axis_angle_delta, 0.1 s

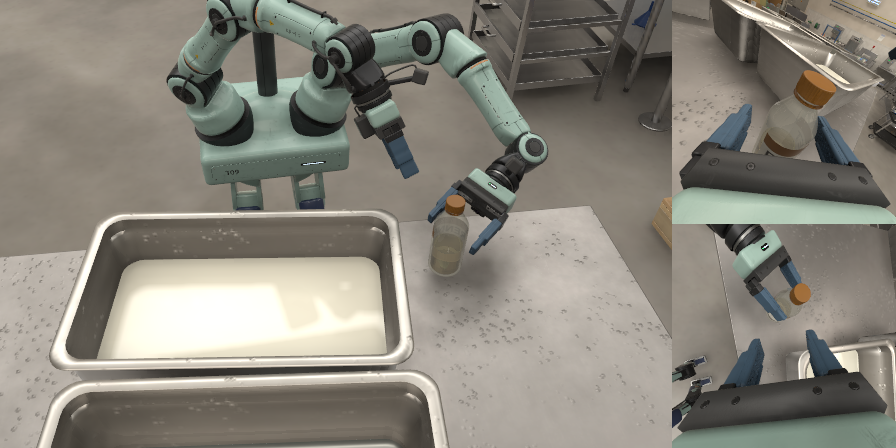R 466 202 209, 41 38 -83, 90 -4 43, 60. L 542 285 103, 55 -79 -26, -77 -61 20, 86. Camera 1297 -69 912, -70 12 -70, 17 98 0

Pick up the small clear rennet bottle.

right position: 0.0 0.0 0.0
left position: -0.5 -0.4 -1.9; rotation: 0.48 -0.88 0.00 6.4
